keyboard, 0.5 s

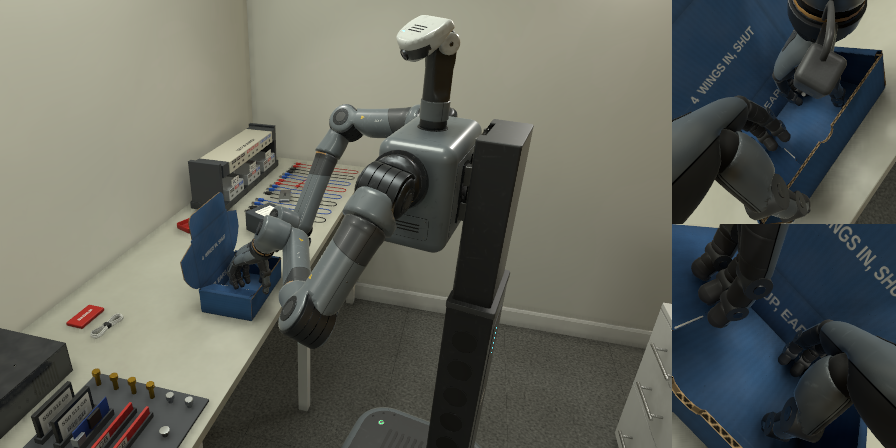R -243 847 1317, 1 100 0, -100 1 3, 56, tips 15 12 123, 27 87 124, 6 83 124, -16 87 121. L -208 787 1197, 6 100 -4, 80 -7 -59, 63, tips 17 -7 124, 27 -86 125, 6 -86 124, -16 -86 121. Base. Camera 865, 1 45 90, 100 -2 0

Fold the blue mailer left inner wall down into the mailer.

R> z4 L> a18 f32 s13 i2 j3 x1
